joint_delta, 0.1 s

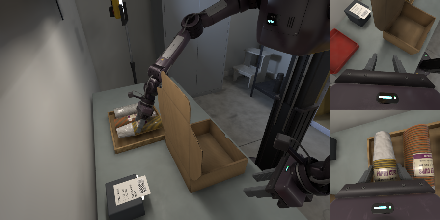R joints 68 20 -111 45 -22 -2 -57, 704 -164 64, 52 18 -83, 2 -98 -20, 67. L joints 16 67 -18 85 -69 12 -153, 495 369 214, 29 -55 -79, -88 -47 0, 45. Torso joints 900. Base. Camera 775 568 647, -24 -79 -56, -94 33 -6

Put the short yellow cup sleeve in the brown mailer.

R564576481610477492521495 L498501501502501501501500 B500500500
